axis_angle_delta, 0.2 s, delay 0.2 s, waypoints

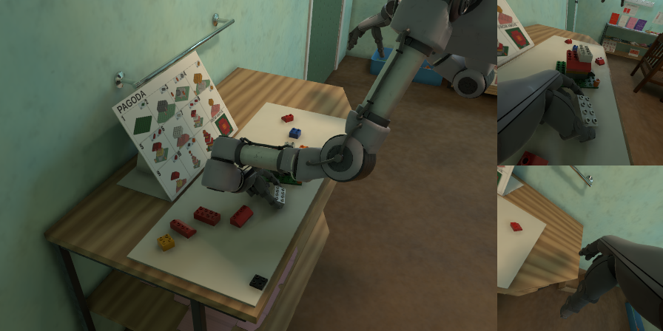R 401 -303 993, 1 -10 -100, 100 1 1, 96, tips 15 -12 123, 26 105 124, 5 106 125, -16 106 122, -40 102 103. L 313 312 788, -57 -40 -72, -63 77 7, 43, tips 15 -5 125, 24 -82 125, 5 -44 63, -12 -42 57, -28 -40 51. Base. Camera -239 1089 1583, 52 -62 -59, -77 -64 0

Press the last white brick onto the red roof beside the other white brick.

right position: 0.0 0.0 0.0; rotation: 0.01 0.74 0.67 0.4; thumb: 0.0 0.0 0.0; index: 0.0 0.0 0.0; ring: 0.0 0.0 0.0
left position: -0.3 0.0 2.4; rotation: 0.52 -0.84 -0.13 26.9; gripper: 5.7; thumb: 0.0 0.8 0.0; index: 0.1 -1.0 0.0; middle: 0.0 0.0 0.8; ring: 0.0 0.2 0.7; little: 0.0 0.2 0.6
base: 0.0 0.0 0.0
